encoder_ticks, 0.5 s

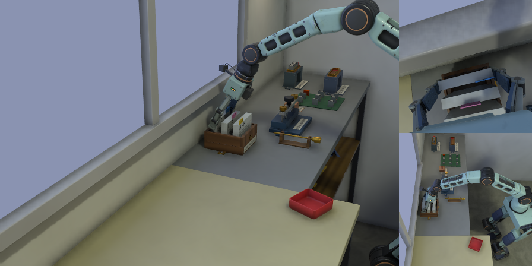R joints 18 54 -3 66 7 34 -9, 742 -243 885, 42 -12 -90, -26 -96 1, 124. Torso joints 323. Base. Camera 513 1439 1551, 16 -91 -39, -98 -17 0
2249,2662,2013,2802,2125,2436,1951,124,323,0,0,2048

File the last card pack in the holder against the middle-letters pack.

2249,2660,2013,2804,2125,2435,1951,138,323,0,0,2048
